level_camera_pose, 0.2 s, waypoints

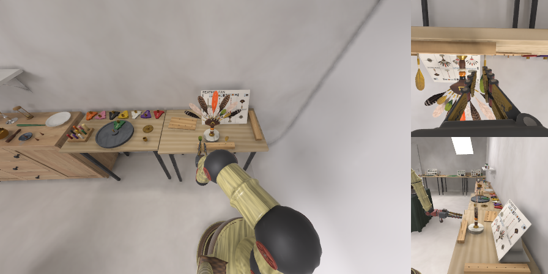R -20 851 582, -2 17 98, -100 7 -3, 16. Base. Camera 938, 0 79 62, 100 0 0
R495713396498517598400507497016 B500500500

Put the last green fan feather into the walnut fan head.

R491718395498518598400505497016
